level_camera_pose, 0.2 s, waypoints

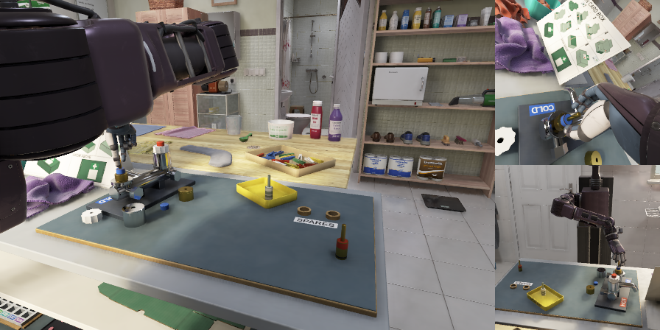R -326 217 742, 0 100 0, -25 0 97, 30, tips 13 18 104, 20 60 105, 5 61 105, -8 34 55, -18 33 49. Base. Camera 1155, 0 30 95, 100 1 0
R419554436500600500475500597030t500500500i500500500m500500500r500500500l500500500 B500500500

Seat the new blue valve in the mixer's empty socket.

R418559436500600500475500597021t500505499i500495500m500496500l500500499
